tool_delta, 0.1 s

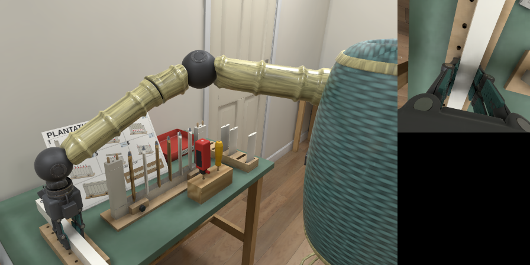R -358 569 595, 0 100 0, 67 0 74, 28. Base. Camera 623, 0 39 92, 100 0 0

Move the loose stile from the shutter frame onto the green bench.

R500499501500500500524 B500500500
